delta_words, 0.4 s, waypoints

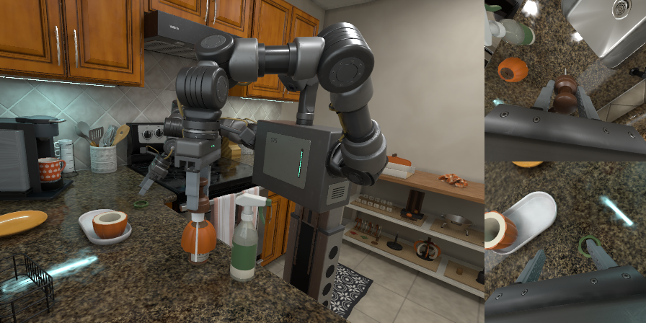R -378 380 1004, -52 83 -19, -33 1 94, 80. L -71 192 475, 0 100 0, -23 0 -97, 41. Base. Camera 480, 2 23 97, 100 -8 0

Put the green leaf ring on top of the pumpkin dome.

R right 3 down 3 away 41 tipaway 1 cw 4 tipright 2 L right 0 close 10 B500500500
